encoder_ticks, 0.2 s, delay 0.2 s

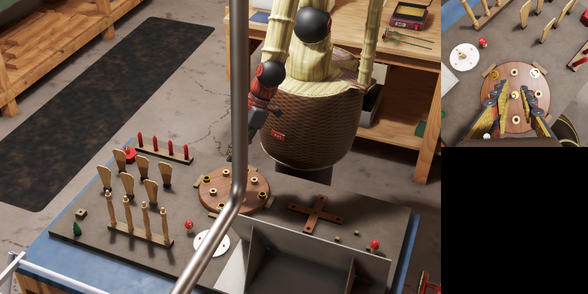R joints -17 -9 52 103 -49 23 90, 531 65 185, 37 -20 -91, -48 -88 0, 22. Torso joints 291. Base. Camera 1538 907 1245, -59 -52 -62, -65 76 -3
1857,1945,2638,3223,1490,2315,3066,22,291,0,0,2048

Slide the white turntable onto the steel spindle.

1825,1885,2546,3301,1590,2368,2959,40,291,0,0,2048
